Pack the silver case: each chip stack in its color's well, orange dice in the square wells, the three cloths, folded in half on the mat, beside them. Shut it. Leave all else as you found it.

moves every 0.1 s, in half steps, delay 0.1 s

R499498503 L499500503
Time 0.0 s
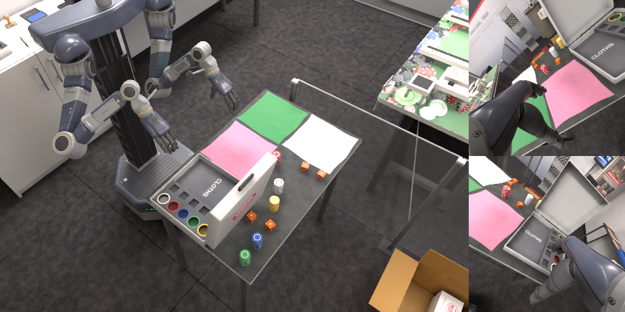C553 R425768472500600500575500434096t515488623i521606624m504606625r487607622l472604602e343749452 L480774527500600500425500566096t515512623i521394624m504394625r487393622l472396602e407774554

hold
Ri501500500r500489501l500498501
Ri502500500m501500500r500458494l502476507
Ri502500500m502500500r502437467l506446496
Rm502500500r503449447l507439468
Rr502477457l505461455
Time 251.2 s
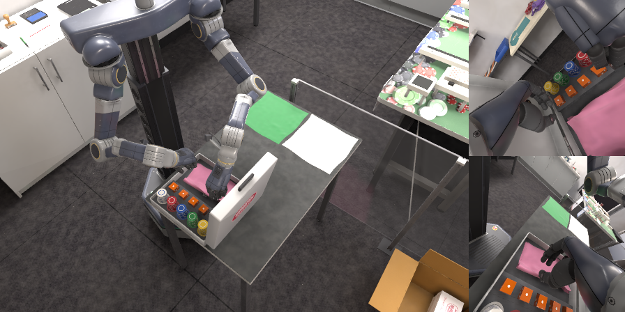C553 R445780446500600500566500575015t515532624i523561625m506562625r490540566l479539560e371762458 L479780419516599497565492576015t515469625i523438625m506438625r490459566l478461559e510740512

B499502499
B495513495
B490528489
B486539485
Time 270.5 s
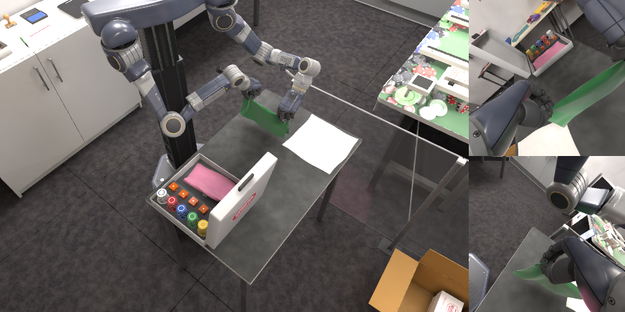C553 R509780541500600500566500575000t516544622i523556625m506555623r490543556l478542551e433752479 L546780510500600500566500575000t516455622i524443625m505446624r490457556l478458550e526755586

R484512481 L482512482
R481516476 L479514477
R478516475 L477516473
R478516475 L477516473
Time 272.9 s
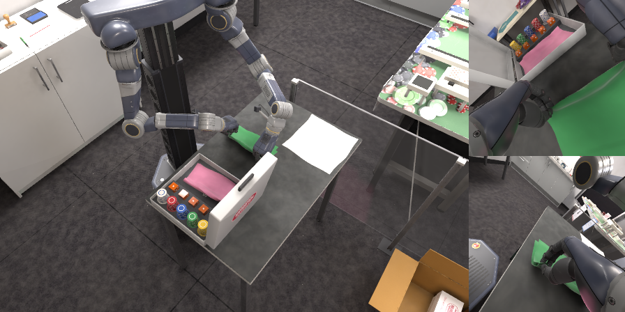C553 R484807512506600507565491575000t516544622i523556625m506555623r490543556l478542551e392769495 L521808479506600507566491575000t516455622i524443625m505446624r490457556l478458550e522760568

R481518481502500499500 L481518481
R482514482 L483512484
R485510488 L487508489500498500500
R490506494 L492506493
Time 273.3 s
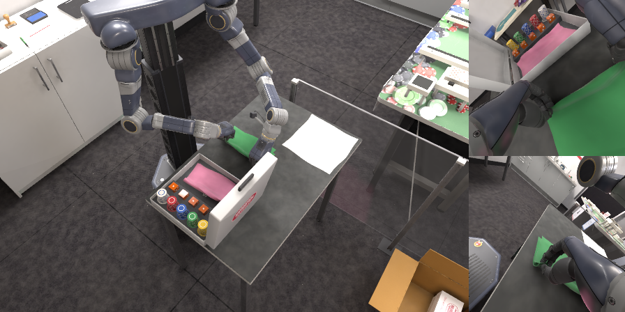C553 R481811507507599508565490575000t516544622i523556625m506555623r490543556l478542551e390770502 L517811475507599508565490575000t516455622i524443625m505446624r490457556l478458550e522759564

R495502498 L494502496
hold
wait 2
Rt501512495i499492497m500495498r500500501 Lt501489495i498509497m500506497r500500501l500500501
Rt500503499i499497499m500500499r500499502l501498503 Lt500498499i499503499m501500499r500501504
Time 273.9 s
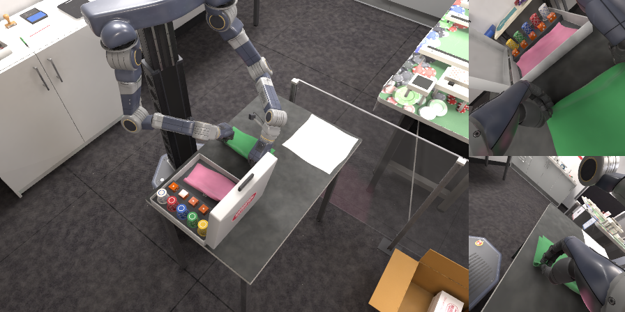C553 R480812506506600508565490575000t516544622i523556625m506555623r490543556l478542551e390770503 L516812474507599508565490575000t516455622i524443625m505446624r490457556l478458550e522759564

Rt499492501i500503500m500505501r500498505l501498506 Lt499509502i500497500m501494501r500502508l501502504
Rt499488502i500505500m500507502r500498508l501498507 Lt498513502i500495500m501492501r500502505l501502505
Rt499487502i501505500m500506502 Lt498514502i500495500m500492501
Rt500493501r500499505l500499503 Lt499507501m500497501r500500502
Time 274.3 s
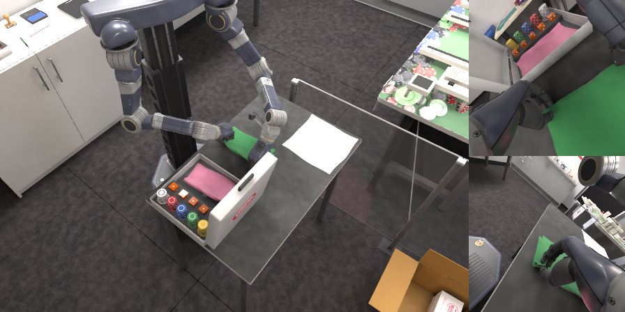C553 R480812506506600508565490575009t515536623i523560625m506560625r490541563l479540557e390770503 L516812474507599508565490575009t515464624i524440625m506440625r490459562l478460555e521759564

Rr500500502 Li500499500l500500502
Rl500500501 Lt501499500r500500502
Rt500501500 Lr500500502l500500502
hold
Ll501500502
Lr500500501
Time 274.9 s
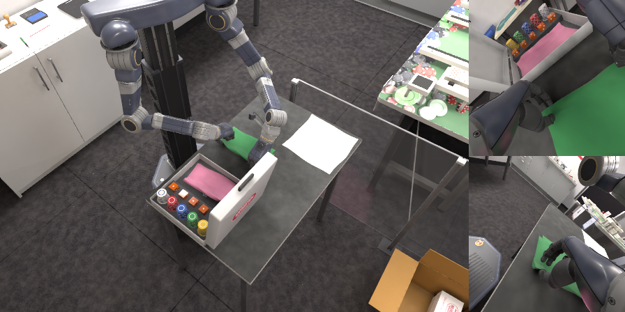C553 R480812506506600508565490575015t515532624i524562625m506562625r490540566l478539560e390770503 L516812474507599508565490575015t515468624i524438625m506438626r490459565l479461559e521759564

hold
R497500499t500499500i500501500m500501500 L497498499t500501500i500499500m500499500
R494498496498500501500 L496498497498500501500
R490496494496500502500t500496500i500503500m500503500 L493496495497500504500t500504500i500497500m500496500
R489496492495500503500 L489496492496500505500t500503500m500497500
R488498490494500505500t500495500i500504500m500504500 L488496490494500505500t500505500i500496500m500496500
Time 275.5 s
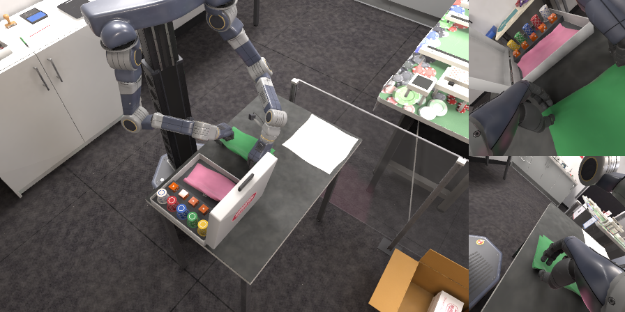C553 R479812505506600507565491575017t515531624i524563625m506563625r490540566l478539560e390771503 L516812473505600507565491575017t515469624i524437625m506437626r490459566l479461559e521759563

R488496490494500505500m500503500 L488496490494500505500m500497500
R488494490494500505500t500495500i500505500m500505500 L490494489493500504500t500505500i500495500m500495500
R489492492494500505500 L491492491493500504500
R490490494t500494500i500506500m500506500 L490488494t500505500i500494500m500495500
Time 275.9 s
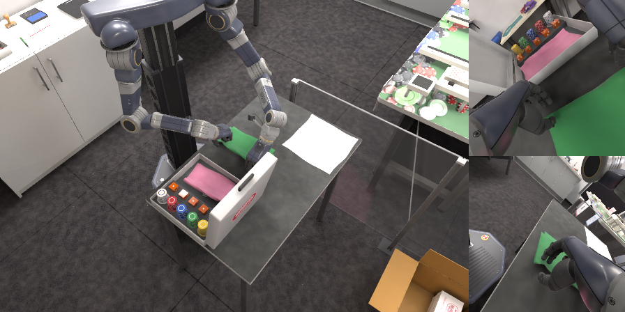C553 R477811503502600502566498575027t515526624i524568625m506568625r490540566l478539560e389770502 L514811471502600502565497576027t515474624i524433625m506432626r490459566l479461559e520760563

R494488496m500504500 L494486496499500503500t500504500m500496500
R496488497t500495500i500505500m500505500 L496486497t500505500i500495500m500495500
R495490498 L497488499
R496490500t500497500i500503500m500503500 L497490499t500503500i500497500m500497500
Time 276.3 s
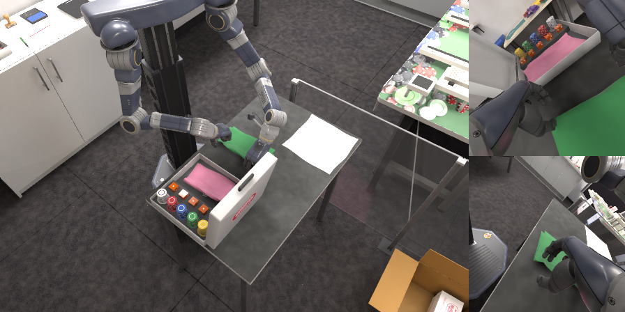C553 R476808501500600500566500575039t515520624i524574625m506574625r490540566l478539560e389770501 L512808469500600500565500576038t515479624i524426625m506426626r490459566l479461559e521760562

R498492501 L497492499t500502500
hold
R498498501
hold
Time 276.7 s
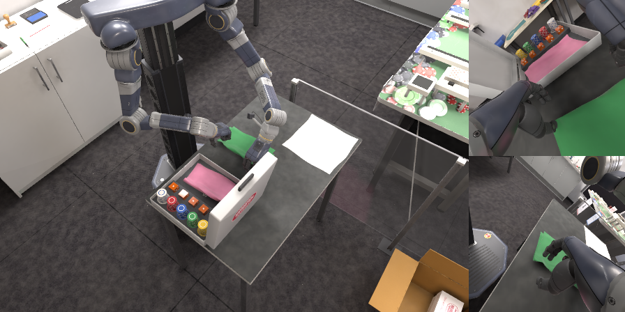C553 R476807501500600500566500575044t515517624i524577625m506577625r490540566l478539560e389770500 L512807469500600500565500576044t515482624i524424625m506424626r490459566l479461559e521760562

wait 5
R497500504
hold
R498500501
hold
R498500501 L499500503
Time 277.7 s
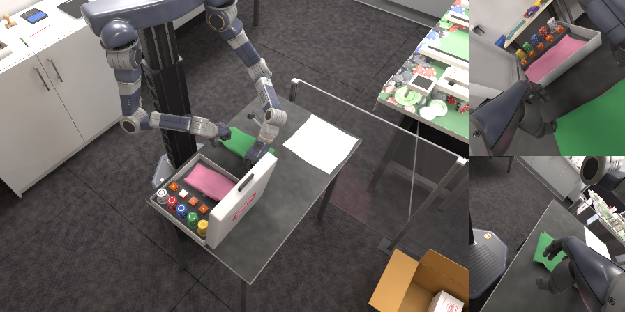C553 R476807501500600500566500575044t515517624i524577625m506577625r490540566l478539560e389770501 L512807469500600500565500576044t515482624i524423625m506424626r490459566l479461559e521760562

R502502504 L500502504
R504504507 L500504504
R506506508 L501506506
R506506508502500499500 L500508509498500501500
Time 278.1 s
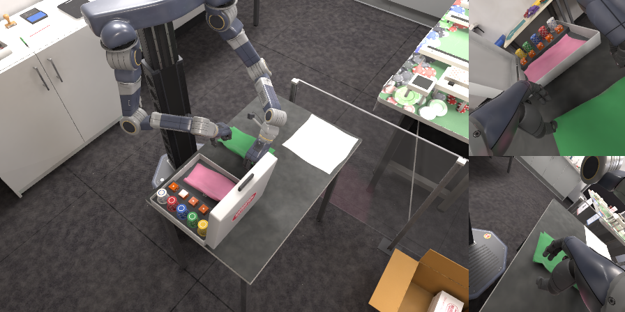C553 R476808502500600500566500575044t515517624i524577625m506577625r490540566l478539560e389770500 L512808469500600500565500576044t515482624i524423625m506424626r490459566l479461559e521760563

R506506508 L500508509
R506508508501500497500 L500508504
R505512506501500497500 L500510504e504496500
R503514505 L499512503
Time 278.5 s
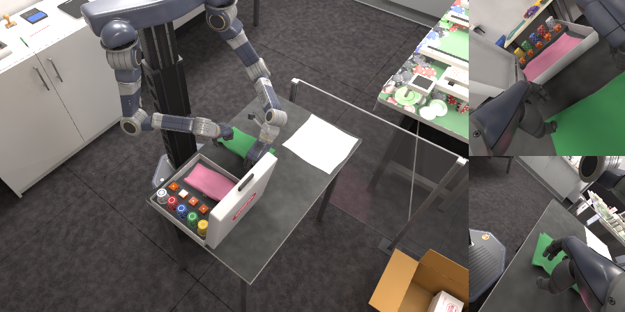C553 R478810503501600501566498575044t515517624i524577625m506577625r490540566l478539560e390770499 L513810471499600500565501576044t515482624i524423625m506423626r490459566l479461559e519761564

R499514503 L499512503
R498512501 L498510501
R498510501 L498508501
R498508501 L498506501
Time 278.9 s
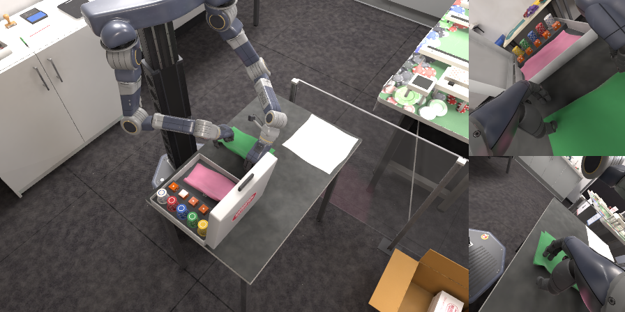C553 R479813504502600501566498575044t515517624i524577625m506577625r490540566l478539560e390770500 L513813471499600500565501576044t515482624i524423625m506423626r490459566l479461559e520760564

R498506501 L498504501
L498502501
hold
R498502501
hold
Rt500500501
Rt500502500i499500500m500499500 L500502504t500497500i500501500m500502499
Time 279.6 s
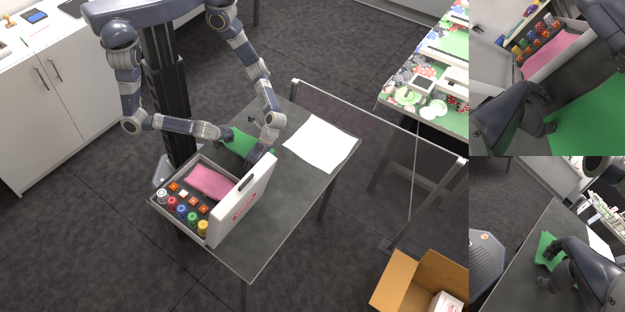C553 R479814504502600502566498575044t515517624i524577625m506576625r490540566l478539560e390770501 L513814471499600500565501576044t515483624i524423625m506423626r490459566l479461559e519761564

R499502503t501507499i499497500m500497499r500500499l501500499 L504502507t501493499i500503500m500504499r500500498l500500499
Rt501513498i499494500m500494499r500500497l501500497 L505502509t500499500i500501500m500501500r500501500l500501500
Rt502520496i499491499m500491498 L505502509t501493500i500503500m500503500r500500499l500500499
R499500503t501515497r500500497l501500497 L505500509t500499501i500503500r500500501l500500501
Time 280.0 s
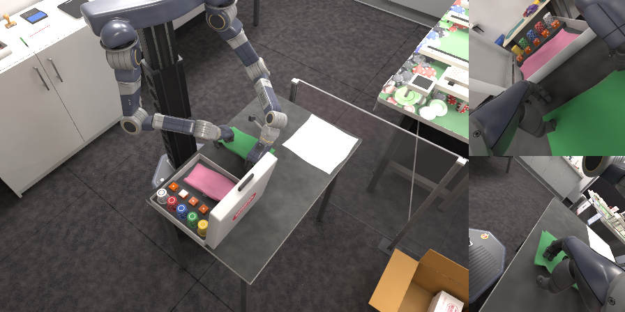C553 R479814504502600501566498575037t515522624i523575625m506574624r490540565l479539558e390770500 L513814472499600500565501576038t515478624i524425625m506426625r490460565l479461559e519761565

R501500502t501511498i500491499m500493499r500500497l501500498 L507500510t501498500l500499500
R501500502t499490503i501500501m500501502r500500503l500500503 L505502511t501493499i499506500m500506499r500500498l500500498
Rt499492503m500502502 L505502511t500501500i500501500m500501500r499500500l501500500
R499500503t499499501i500499500m500499500r500500501l500500501 L505500509t500497500i500503500m500503500r500500499l501500500
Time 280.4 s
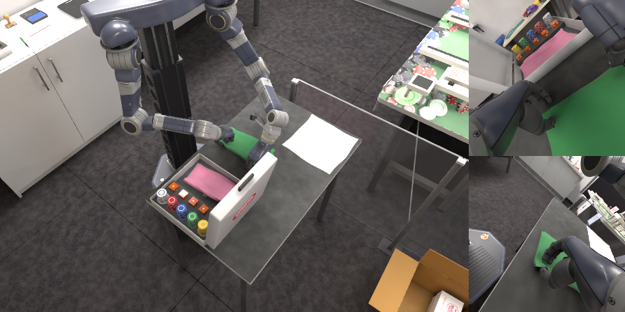C553 R479814504502600502566498575015t516536621i523566624m506566624r490540562l479539556e390770500 L515814473499600500565501576028t515472623i523429625m506429625r490460566l479460559e519761566

R500500504t500508499i500497500m500496499r500500497l500500497 L505500509t500504501m500501501r500500502l500500502
Rt501512497i500495499m500494498l501500497 L507500510t500502501m500501500r500500501l500500501
R500500504m500495499r500500497l501501497 L507500510t501495499i500505499m500504499r500500498l500500499
Rt500506498i500495499m500496499r500500497 L507500510t500504501i500499500m500501500r499500500l500501500
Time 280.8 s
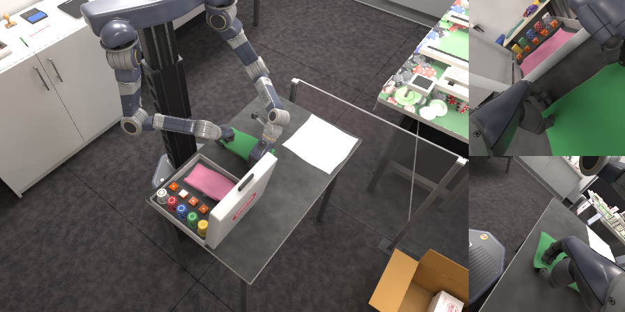C553 R480814505502600502566498575012t516537622i523564624m506563624r490540562l479539556e390770500 L516814475499600500565501576023t515470623i523432625m506432625r490460566l479461560e518761567

R501500502t500502500i500497500m500498500l500500498 L505500509t500498500i500502500m500503500r500500499l500500499
R501500502t500506498i499495499m500496499r500501497l500500498 L505500509t499503502r500500501l500500501
Rl500500498 L506500508t500501501i500504500m500504500
R499500503t501508498i499494499m500495499r500501498l500501498 L506500508t500501501i500504500m500504500
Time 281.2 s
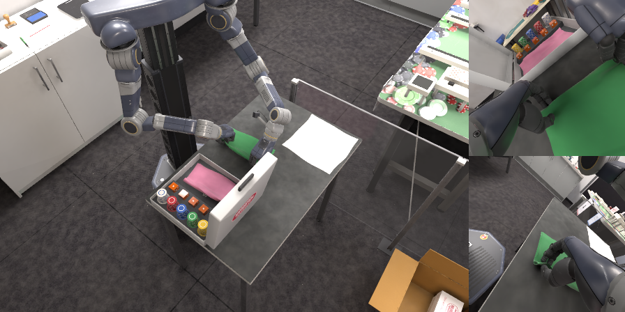C553 R480814505502600502566498575002t516543621i523560624m506559623r490540559l479540554e391770499 L518814477499600500565501576017t515466623i523434625m506435625r490460565l478461559e518762569

R502500504r500501498 Li500504500
R503500505t501509497i499494499m499495499l500501499 L503500505t500500501i500504500m500504500
R504500507t501510496i499493498m499494498r500501499l500501499 L505500509t500499501i500504500m500505500
Rt501511496r499501499 Li500504500m500505500
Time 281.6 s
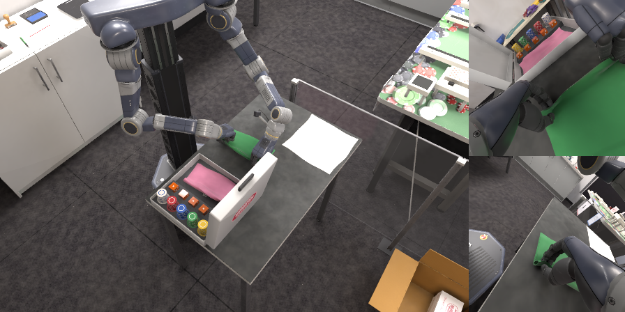C553 R481814506502600502566498575000t516544621i523559624m506557623r490542557l478541552e391770498 L519814478499600500565501576012t515465623i524438625m506438625r490460566l478461560e518762569

Ri499492498m500494498 L502500504t500499501i500504500m500505500
R499500503r500501499 Lt500498501i500505500m500505500
Rt501512495i499492497m500493497 Lt500498501i500505500m500505500
R499502503t502513495i499491497r500501500 Lt499497500i500505500m500506500
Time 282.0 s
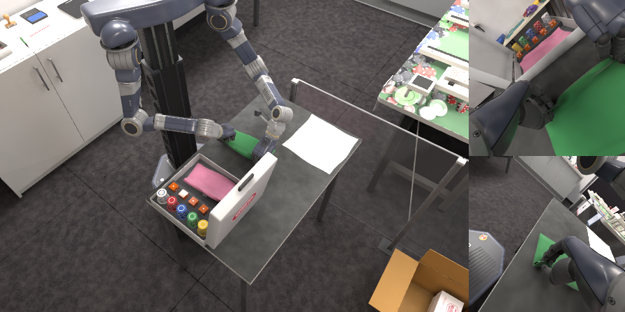C553 R481814506502600502566498575000t516544622i523558625m506556623r490542556l478542551e391770498 L520814479499600500565501576004t516462624i524443625m506444626r490460566l478461560e518762570

Lt499495500i500506500m500506500
Ri499492497 Lt499494500i500506499m500507499
L499504503t499493499i500507498m500502498
Ri499491497 Lt500489496i498507497m499507496l501500499
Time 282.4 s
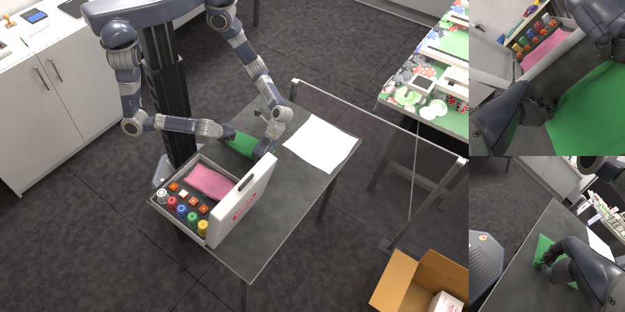C553 R481814506502600502566498575000t516544622i523558625m506556624r490543556l478542551e391770498 L520813479499600499565501576000t516461626i525447626m507447627r490460566l478461560e518762570

Rm499493497 Lt501481492i496510496m498511494r500500497l501500497
Lt502475489i495513495m498515493
Rt502514494 Lr500500497
Rm500493497 Lr500500497l501500498
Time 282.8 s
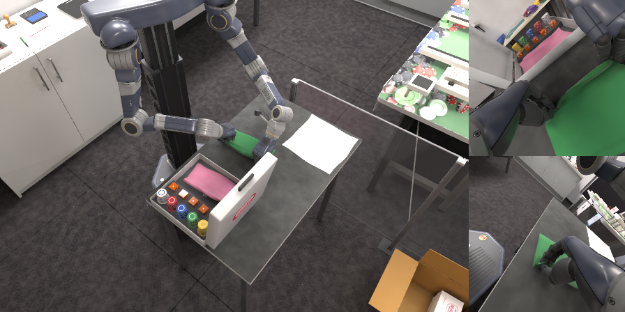C553 R481814506502600502566498575000t516544622i524557625m506555624r490543556l478542551e391770498 L520813479499600500565501576000t515461625i524449626m506449626r490460563l479461557e518762570

Ll501499498
Lr500500497l500500498
Lr500500497l500500498
R498498501 L498500501l500500498
R499496503 L498498501499500498500r500499497l500499498
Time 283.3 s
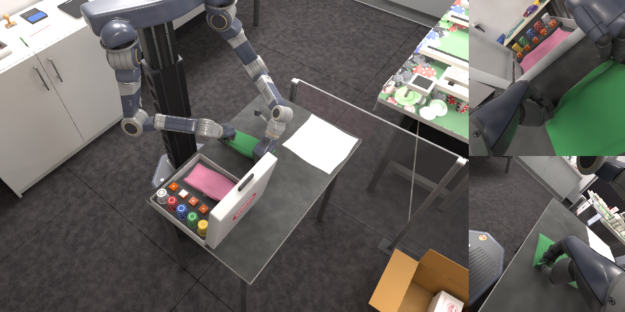C553 R481814506502600502566498575000t516544622i524557625m506555624r490543556l478542551e391770498 L520813479499600500565501576000t515461625i524450626m507449626r490460560l479461554e518762570

R499490503 L498492501l500499498
R499484503 L498486501
R499484503 L498482501499500498500r500499499l500499499
R499484503498500501500e502496477 L500482500
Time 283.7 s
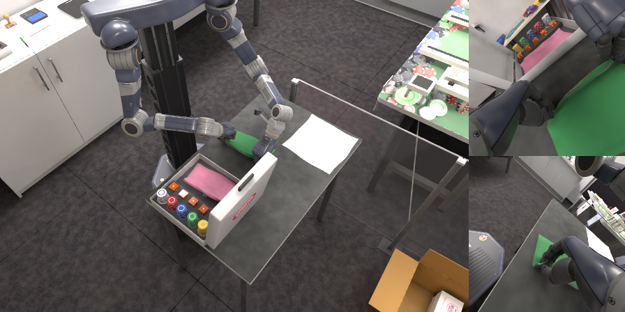C553 R481812507502600501566498575000t516544622i524557625m506555624r490543556l478542551e391770497 L520812479500600499565501576000t515461625i524450626m507450626r490459557l478459552e518762570

R499484503e503494476 L498484501499502498500r499498499l500499499
R501484502e505496484 L498484501
R500484504500500500500e505498488 L498484501499500498500
R500484504e505498488 L498484501
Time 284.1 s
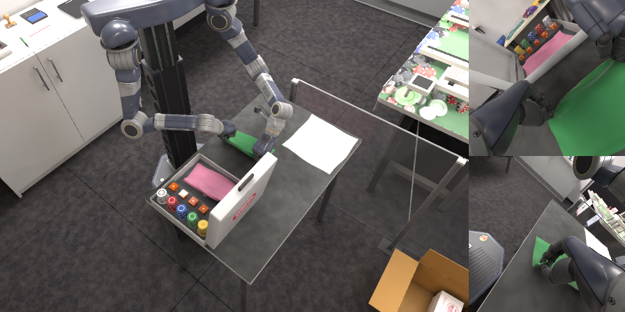C553 R482808507501600501566499575000t516544622i524557625m506555624r490543556l478542551e392769494 L520808479501600499566500575000t515461625i524450626m507450626r490458556l478458551e518762570

R499486503498500501500e506496490 L498486501499500498500
R498488501 L498488501
R498492501 L498490501
R499494503 L498492501
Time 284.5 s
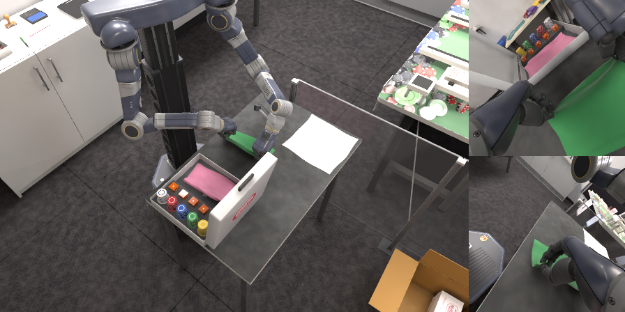C553 R482805507500600500566500575000t516544622i524557625m506555624r490543556l478542551e392768492 L520805479502600498566500575000t515461625i524450626m507450626r490457556l478458551e518762571

R499496503
R498498501
hold
hold
R499490503 L498488501499500498500
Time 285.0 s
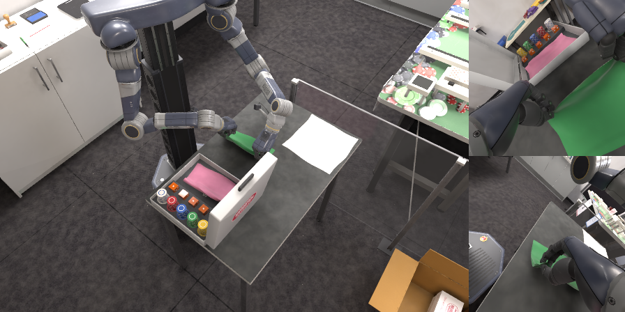C553 R482804507500600500566500575000t516544622i524557625m506555624r490543556l478542551e393768491 L520805479502600498566500575000t515461625i524450626m507450626r490457556l478458551e519761571

R500480504 L498476501496500497500
R502468504 L498464501495500496500e511494503
R502460504 L498456501497500495500
R503458501 L499452498498500496500
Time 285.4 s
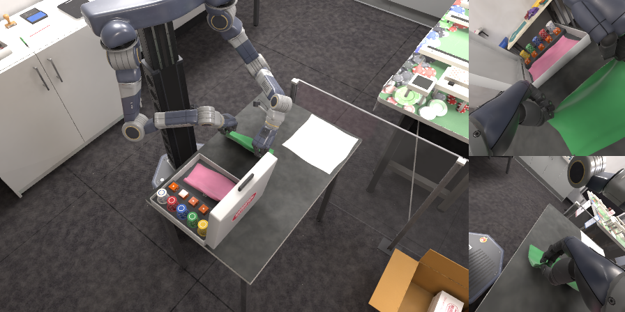C553 R483799508500600500566500575000t516544622i524557625m506555624r490543556l478542551e394768489 L520799479505600496566500575000t515461625i524450626m507450626r490457556l478458551e520761571

R503458501 L497452495496500497500
R501458497 L494452492495500496500
R499458494 L493452490
R498456492 L492452488498500496500
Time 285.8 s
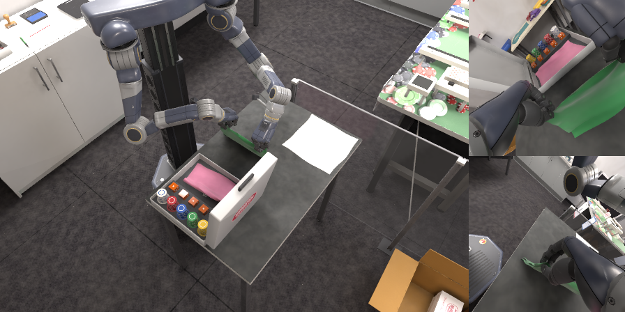C553 R484790507501600500566500575000t516544622i524557625m506555624r490543556l478542551e397766484 L520788477508599493566500575000t515461625i524450626m507450626r490457556l478458551e522759570

R495460491 L493454486496500497500
R493464486501500502500 L488458481496500497500
R488468477 L484464477
R481478472 L477474469499500498500
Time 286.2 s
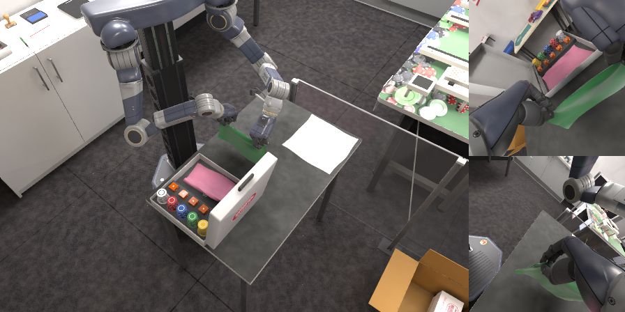C553 R483781504500600500566500575000t516544622i524557625m506555624r490543556l478542551e399763478 L518778473510599492566500575000t515461625i524450626m507450626r490457556l478458551e527756566

R476488467 L475482464
R475494465 L474490462
R476496467 L474496462
R478498471 L476498467e507486470
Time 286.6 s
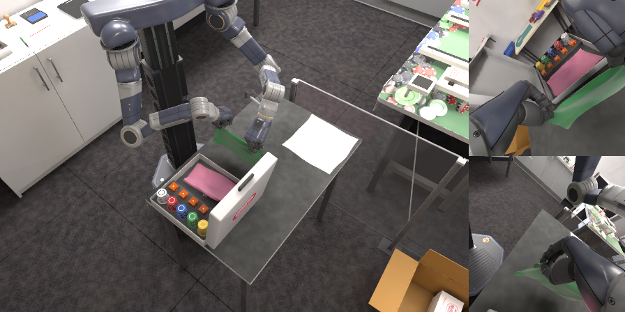C553 R478779497500600500566500575000t516544622i524557625m506555624r490543556l478542551e396763477 L513775464510599492566500575000t515461625i524450626m507450626r490457556l478458551e529753559

R481500476 L479498473e506488477
R486498482 L483498480
R489498488 L486498487
hold
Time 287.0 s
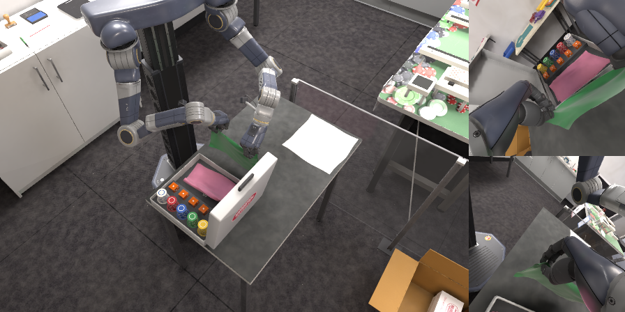C553 R475778492500600500566500576000t516544622i524557625m506555624r490543556l478542551e394763478 L509775458510599492566500576000t515461625i524450626m507450626r490457556l478458551e530750553

L498500501
hold
hold
L498498501
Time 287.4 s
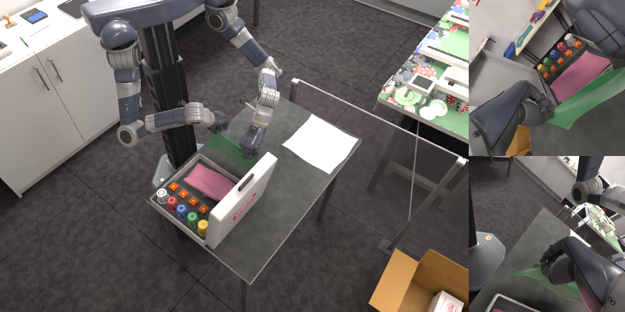C553 R474778491500600500566500575000t516544622i524557625m506555624r490543556l478542551e393763478 L508775458510599491566500576000t515461625i524450626m507450626r490457556l478458551e530750552

hold
hold
hold
hold
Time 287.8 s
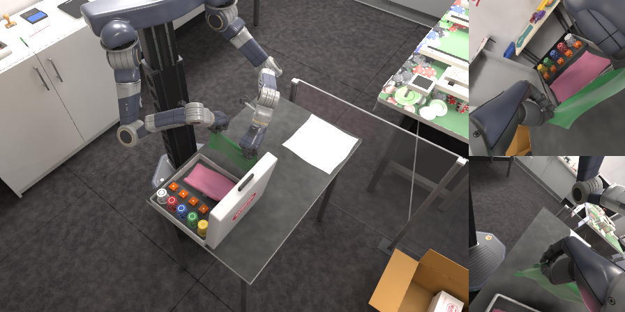C553 R474779491500600500566500575000t516544622i524557625m506555624r490543556l478542551e393763478 L508775458510599491566500576000t515461625i524450626m507450626r490457556l478458551e530750552

hold
hold
hold
hold
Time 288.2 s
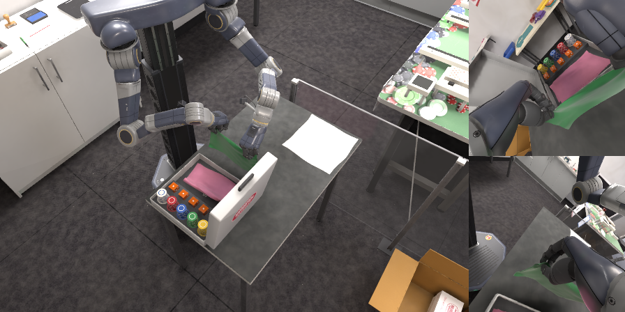C553 R474779491500600500566500575000t516544622i524557625m506555624r490543556l478542551e393763478 L508775458510599491566500576000t515461625i524450626m507450626r490457556l478458551e530750552

hold
hold
hold
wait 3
R495502496 L495502496
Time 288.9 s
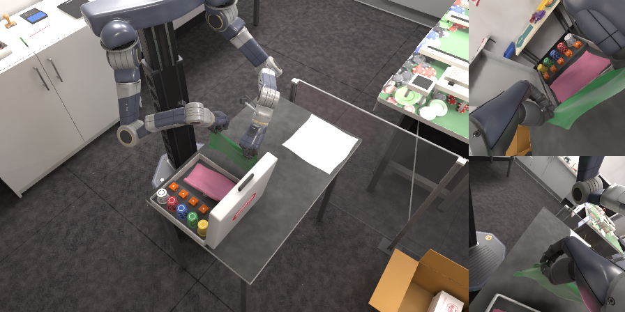C553 R474779491500600500566500575000t516544622i524557625m506555624r490543556l478542551e393763478 L508775458510599491566500576000t515461625i524450626m507450626r490457556l478458551e530750552

R492506488 L492506488
R488510481 L488510481
R485512476 L484512477
R483514475e485498501 L482514473
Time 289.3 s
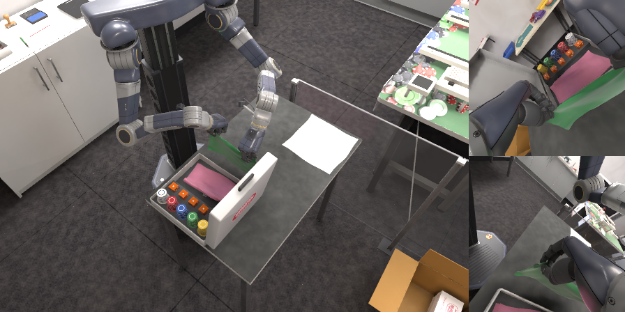C553 R473780488500600500566500575000t516544622i524557625m506555624r490543556l478542551e392763478 L507777454510599491566500575000t515461625i524450626m507450626r490457556l478458551e529750550

R483514475 L482514473
R484514474 L483514475
R484514474 L484514474
R484514477 L484514474
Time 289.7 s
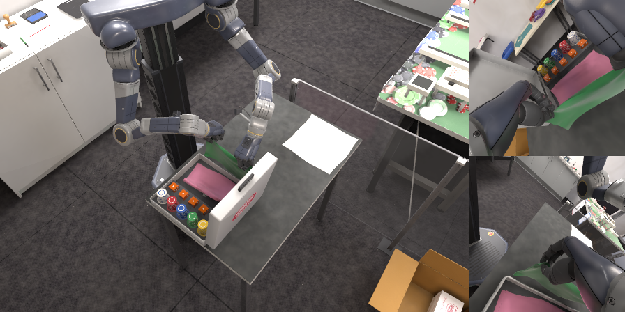C553 R469784482500600500566500575000t516544622i524557625m506555624r490543556l478542551e389763479 L503780448510599492566500575000t515461625i524450626m507450626r490457556l478458551e528748545

R484514477 L483514475499500498500
R484514477499500498500 L481514476
R484514477 L481516476
R482516478502500499500 L484518477
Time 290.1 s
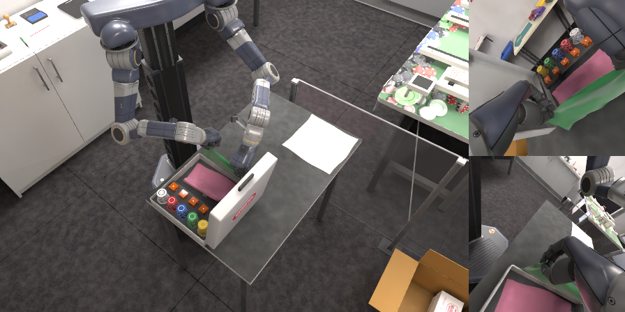C553 R466787476501600500566499575000t516544622i524557625m506555624r490543556l478542551e386764481 L499784442511599492566499575000t515461625i524450626m507450626r490457556l478458551e526747539

R482516478 L484516477501500497500
R482516478 L482516478
R482516478502500499500 L482516478
R483518480 L481518481502500499500
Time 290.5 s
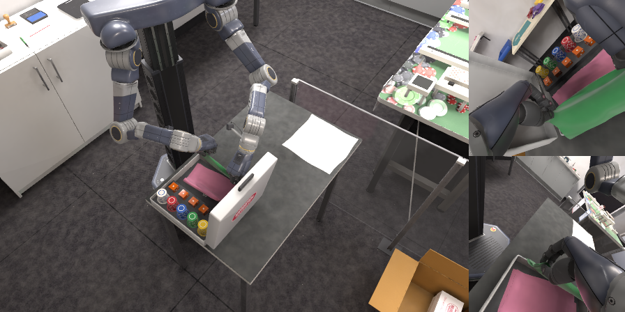C553 R462791470501600501566498575000t516544622i524557625m506555624r490543556l478542551e385764483 L496788436512599493566498575000t515461625i524450626m507450626r490457556l478458551e523746534

R483518480501500497500 L481518481
R483518480 L483518480501498497500
R483518480502500499500 L483520480
R483518480502500499500 L481522481502500499500
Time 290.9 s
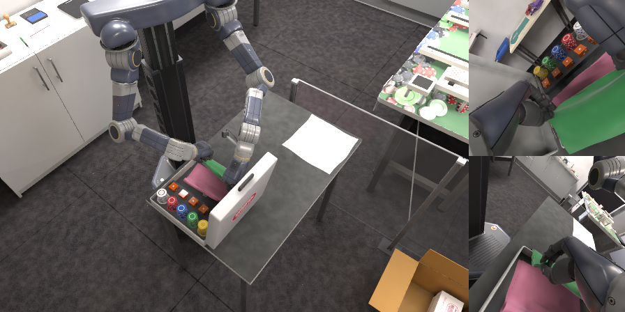C553 R458795465503600503566496575000t516544622i524557625m506555624r490543556l478542551e383764484 L492793431513599494565496576000t515461625i524450626m507450626r490457556l478458551e520744529

R482518482501500497500 L481520481502500499500
R482520482 L482520482501500497500
R482520482502500499500 L483522484
R482520482 L483522484501500497500
